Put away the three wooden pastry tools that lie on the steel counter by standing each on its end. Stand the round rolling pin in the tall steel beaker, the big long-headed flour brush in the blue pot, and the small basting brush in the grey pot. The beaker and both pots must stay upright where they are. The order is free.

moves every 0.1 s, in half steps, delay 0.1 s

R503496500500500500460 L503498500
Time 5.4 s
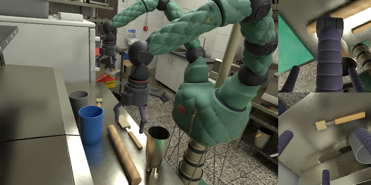C524 R462584513500600500544500410102e536479533 L504588376500600500456500590102e581486389

R509502487500506500500
R519514464500516500500
R531528436501528498500 L503496500
R544538413501540498500
R551546399501546498500
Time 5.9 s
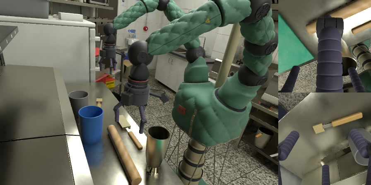C524 R464587507501600500535500406078e536480531 L504588376500600500456500590102e581486389

R554548391501550498500
R556550390501550498500
R556550390500550500500
R556550390500550500500
R557548391500552500500
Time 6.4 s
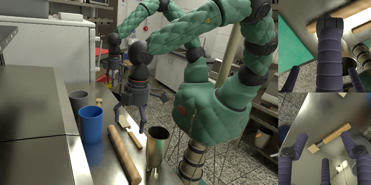C524 R475597485502600501501501400062e533482522 L504588376500600500456500590102e581486389

R557548391500552500500
R559550392500552500500
R560550393500552500500
R560552393500552500500
R562552394499552502500
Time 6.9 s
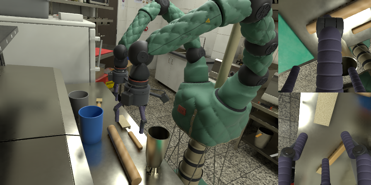C524 R486608463503600501466502406062e531486509 L504588376500600500456500590102e581486389

R562552394499552502500
R564552395499552502500
R564552395499550502500
R564554395499550502500
R564554395499550502500
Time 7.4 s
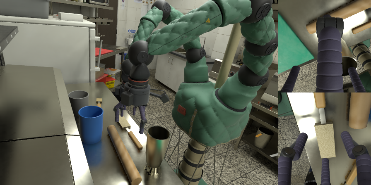C524 R499619442502600501434502424062e530493494 L504588376500600500456500590102e581486389

R564554398499550502500
R562554404499550502500
R553552417498542503500
R540552438498532503500
R528540461499520502500
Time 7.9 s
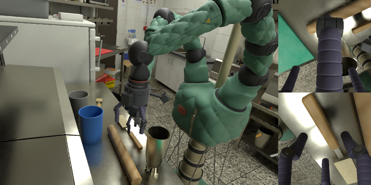C524 R511631422501600500413501450062e533502477 L504588375500600500456500590102e581486389

R516524482
hold
hold
hold
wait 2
R502496504
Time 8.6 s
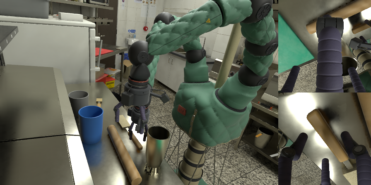C524 R513635418500600500410500456062e534507471 L504588375500600500456500590102e581486389

R502494504
hold
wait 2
R499512504
R498528503499500502500
R498540506
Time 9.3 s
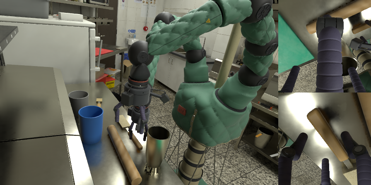C524 R513635419500600500410500456062e534507472 L504588375500600500456500590102e581486389

R499540504
R500528503
hold
hold
R502498504500502500460
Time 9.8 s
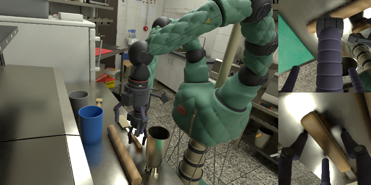C524 R513642419500600500410500456062e532512470 L504588375500600500456500590102e581486389

R502496504500500500460
R500496503500500500460
hold
hold
R502498501500500500460
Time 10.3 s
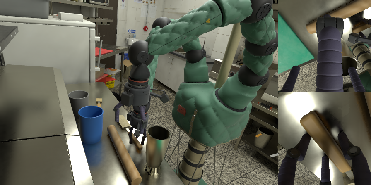C524 R513642419500600500410500456043e532512470 L504588375500600500456500590102e581486389

R502498501500500500464
hold
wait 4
R496468502497502500500
R489436502494502498500
R473398503485506497500
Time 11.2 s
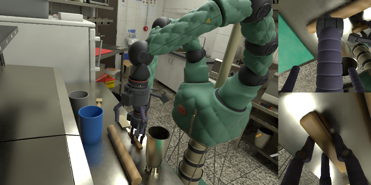C524 R513642419500600500410500456035e532512471 L504588375500600500456500590102e581486389

R460378503477506491500
R446368506469508488500
R436364506465510487500
R433362508461510486500
R433360508458510487500
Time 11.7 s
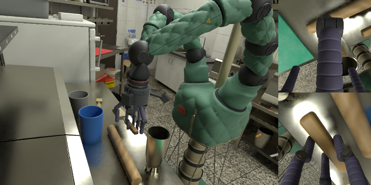C524 R505619419505598483408498461035e532497484 L504588376500600500456500590102e581486389

R433360508453510486500
R435358507453510486500
R437360509452510485500
R438360507451508486500
R440362508451508486500
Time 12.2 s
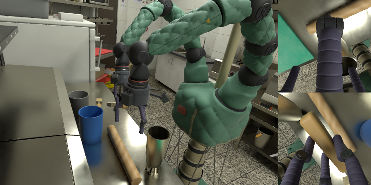C524 R491592420513588454405497468035e533487501 L504588376500600500456500590102e581486389

R441364509449510488500
R442368512451510489500
R443374513451510489500
R445382514450510491500
R445390514450510491500
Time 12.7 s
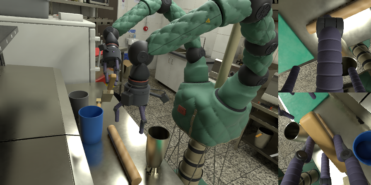C524 R479565422516565426403496476035e533484512 L504588376500600500456500590102e581486389

R448404514448508490500
R449416512450508491500
R451432509448508490500
R451446506450508491500
R455466504451508489500
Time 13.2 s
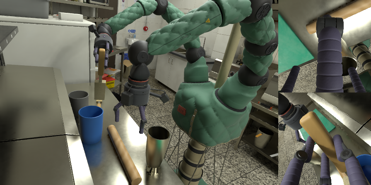C524 R468546424514534407401496483035e530487517 L504588376500600500456500590102e581486389

R460480501454508491500
R467492501460506491500
R474498501468506494500
R484500501
hold
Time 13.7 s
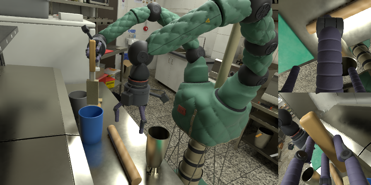C524 R459543425511504401401499489035e522496516 L504588376500600500456500590102e581486389

hold
hold
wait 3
R504496498
hold
hold
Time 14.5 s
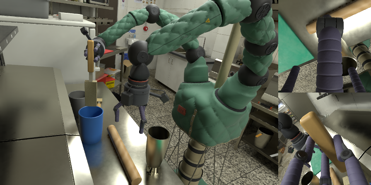C524 R458543424510500401401499490035e521498516 L504588376500600500456500590102e581486389

hold
hold
R504520501498498499500
R504546498
R504578498
R503598500
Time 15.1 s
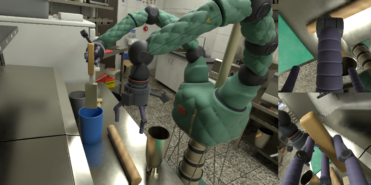C524 R458547424511500401401500489035e520499516 L504588376500600500456500590102e581486389

R503614500
R503624500
R503624500
R504618501
R504602501
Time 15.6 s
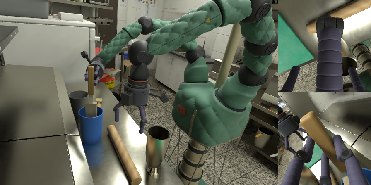C524 R458571424511499401401500489035e514514514 L504588376500600500456500590102e581486389

R504584501
R504564501
R504544498
R503526500
R503510500
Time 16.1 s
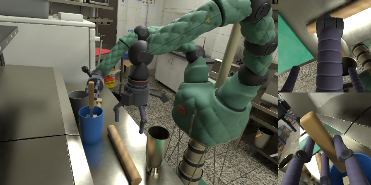C524 R458587424511499401401500489035e510526512 L504588376500600500456500590102e582486389

hold
hold
hold
R503498500500500500500
hold
hold
hold
R503496500
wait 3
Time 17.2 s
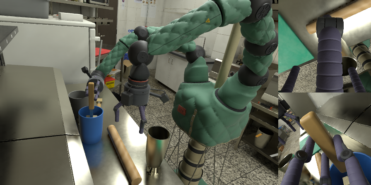C524 R458587424511499401401500489035e509527512 L504588376500600500456500590102e581486389

R503496500500500500522
hold
hold
hold
hold
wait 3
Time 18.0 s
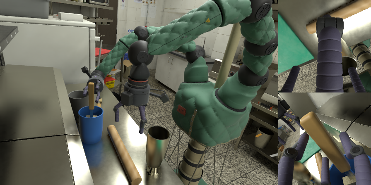C524 R458587424511499401401500489057e509527512 L504588376500600500456500590102e581486389

R502496507
R501492533
R500488562502500501500
R499490586509500501500
R500498592519500501505
R504518580533498502500
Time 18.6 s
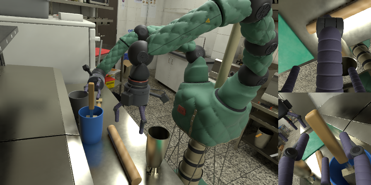C524 R458586431511500401401500489057e510525516 L504588376500600500456500590102e581486389

R507534562543496502500
R507546547549494504500
R509550541551494505500
R509552541551494505500
R509550541552494506500
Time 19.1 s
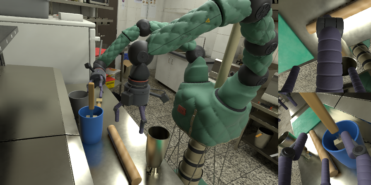C524 R458593445513527405401501487062e513517523 L504588376500600500456500590102e581486389

R508550543552494506500
R509550541552496506500
R508552543552496506500
R510554544552496506500
R510556547552498506500
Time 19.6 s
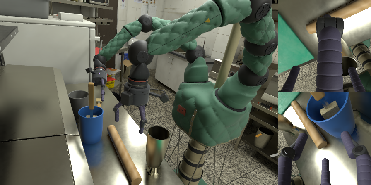C524 R460604453514560421401502484062e515511523 L504588376500600500456500590102e581486389

R510554547553498509500
R510556547553498509500
R509556549552498510500
R505556551552498510500
R500556552552498510500
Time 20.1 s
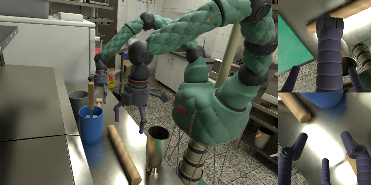C524 R461617463511584448401503484062e516507520 L504588376500600500456500590102e581486389

R494554552552498510500
R490552552551498512500
R484548550549498511500
R479546549546500511500
R481544540540500509500
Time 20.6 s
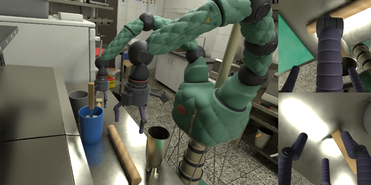C524 R459628473505598480401501483062e515509515 L504588376500600500456500590102e581486389

R485538531531502508500
R491526519
hold
R500502503504500501500
hold
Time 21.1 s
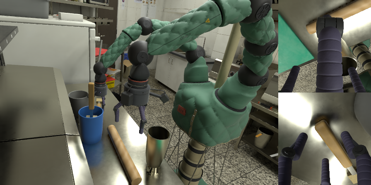C524 R456635479500600499401500484062e513515511 L504588376500600500456500590102e581486389

hold
R502500501
R503512502
R505526504
R506534502
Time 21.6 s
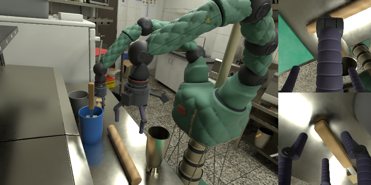C524 R456636479500600500401500484062e513515511 L504588376500600500456500590102e581486389

R504534501
R503524500
hold
hold
R504498501500500500460
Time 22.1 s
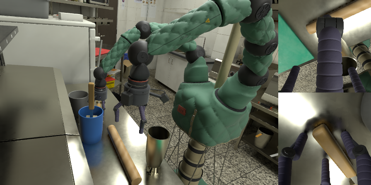C524 R456642480500600500401500484062e511520510 L504588376500600500456500590102e581486389

R504496501500500500460
R503496500500500500460
hold
R503496500500500500460
R503496500500500500464
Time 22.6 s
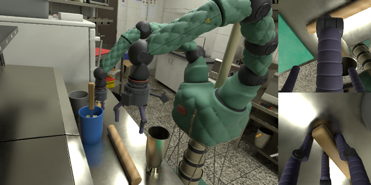C524 R456642480500600500401500484036e511520510 L504588376500600500456500590102e581486389

hold
hold
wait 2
R508472499493502500500
R516444499484502498500
R519416501474504498500
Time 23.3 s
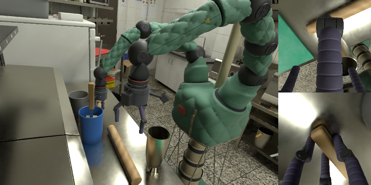C524 R457641479500600498401500484034e511519511 L504588376500600500456500590102e581486389

R519400501465508497500
R508392503458510497500
R495388504454512496500
R481386506451512499500
R471384506451512499500
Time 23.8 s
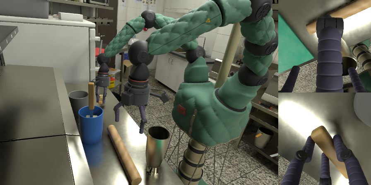C524 R458621480501596473401499490034e518505521 L504588376500600500456500590102e581486389

R465382504452512502500
R460380503452512502500
R459382502450510504500
R459386502450510504500
R463392503450510504500
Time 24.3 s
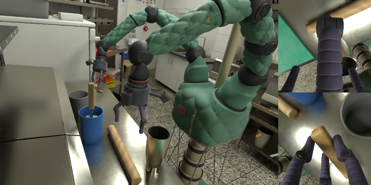C524 R451599481498582443400496499034e522498530 L504588376500600500456500590102e581486389

R465394504450510504500
R468398504450510504500
R468402504452510505500
R470408503452510505500
R470414503452512505500
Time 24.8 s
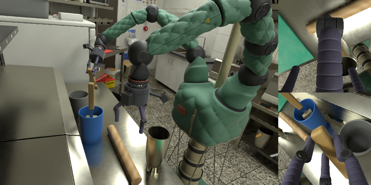C524 R443579481491558419400496508034e524497536 L504588376500600500456500590102e581486389

R470420503452512505500
R470426503452512505500
R470436500452512505500
R468446499454510506500
R468462496454510506500
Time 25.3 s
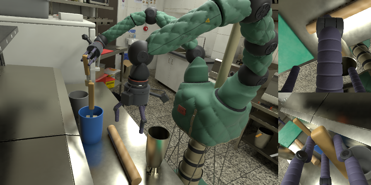C524 R436564482483529406402497517034e523500540 L504588376500600500456500590102e581486389

R471476496456508505500
R476490495462508505500
R484498495470506503500
R492500497482504501500
hold
